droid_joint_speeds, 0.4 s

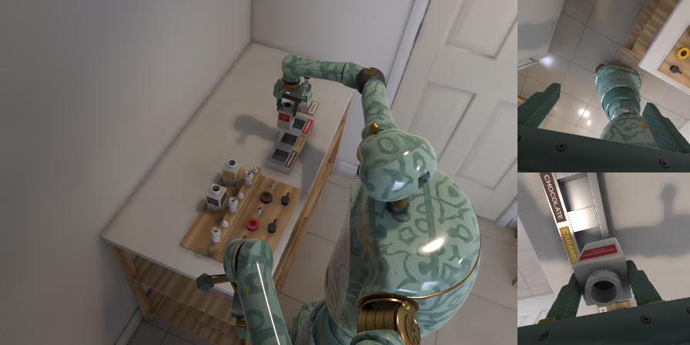R joints 52 92 -60 72 123 -92 -68, 342 -673 175, 1 1 -100, 97 -24 1, 55. L joints 143 53 -109 123 160 -112 103, 350 218 408, 0 0 -100, 0 -100 0, 110. Torso joints 346. Base. Camera 300 562 1292, 7 -63 -77, -99 -15 3

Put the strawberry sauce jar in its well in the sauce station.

[-0.12, -0.21, -0.07, -0.88, 0.14, 0.14, -0.80, 0.55, 0.00, 0.00, 0.00, 0.00, 0.00, 0.00, 0.00, 0.00, 0.000, 0.000, 0.000, 0.000]
